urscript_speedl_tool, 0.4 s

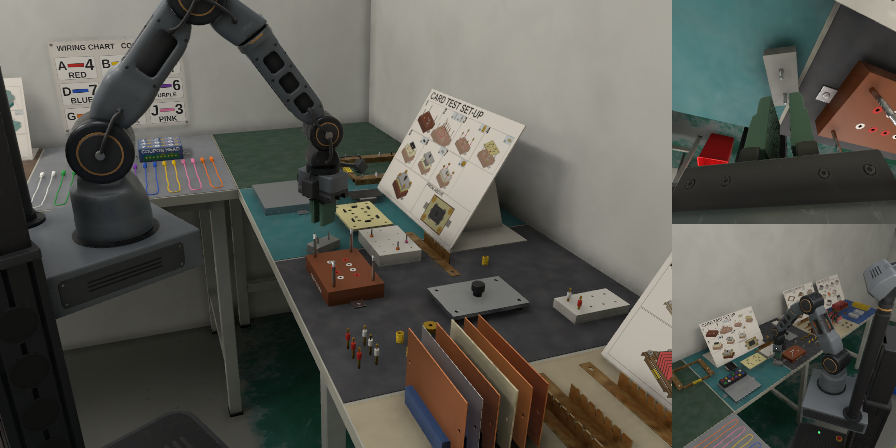R -30 481 1140, -1 100 0, 74 1 -67, 14. Base. Camera 557, 0 40 92, 100 1 0

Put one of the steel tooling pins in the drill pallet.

speedl(in_tool([0.000, 0.000, 0.016, 0.00, 0.00, 0.00]), a=5)
rq_move(218)
set_base([0.000, 0.000, 0.000])
